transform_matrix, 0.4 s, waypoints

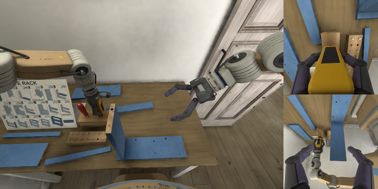R 350 -121 319, -1 71 -70, -100 -1 0, 94, tips 0 -56 146, 0 55 146. L 464 217 137, 0 0 -100, -100 1 0, 35, tips 0 27 146, 0 -25 146. Base. Camera 96 -4 671, 66 -2 -75, -4 -100 0
right matrix: 0.006 -1.000 -0.006 0.350 -0.704 -0.009 0.711 -0.121 -0.711 0.000 -0.704 0.319; gripper: 0.094; thumb: 0.000 -0.056 0.146; index: 0.000 0.055 0.146
left matrix: -0.006 -1.000 -0.004 0.464 -1.000 0.006 0.003 0.217 -0.003 0.004 -1.000 0.137; gripper: 0.035; thumb: 0.000 0.027 0.146; index: 0.000 -0.025 0.146
base: 0.000 0.000 0.000

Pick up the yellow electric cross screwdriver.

right matrix: 0.006 -1.000 -0.006 0.349 -0.704 -0.009 0.711 -0.122 -0.711 0.000 -0.704 0.319; thumb: 0.000 -0.055 0.145; index: 0.000 0.055 0.147
left matrix: -0.006 -1.000 -0.003 0.464 -1.000 0.006 0.004 0.217 -0.004 0.003 -1.000 0.151; gripper: 0.020; thumb: 0.000 -0.012 0.125; index: 0.000 0.026 0.114
base: 0.001 0.000 0.000
